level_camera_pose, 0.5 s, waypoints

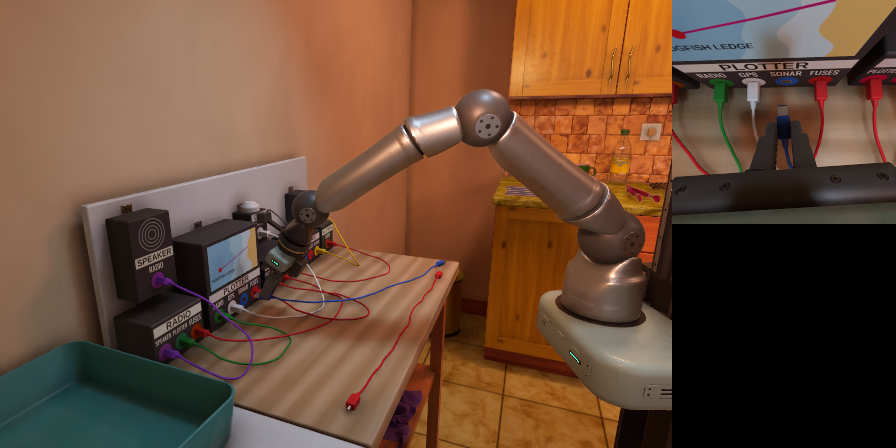R -157 392 888, -46 87 17, 34 0 94, 14. Base. Camera 454, 0 26 97, 100 1 0
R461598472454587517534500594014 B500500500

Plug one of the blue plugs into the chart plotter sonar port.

R458603474455587521541500591000
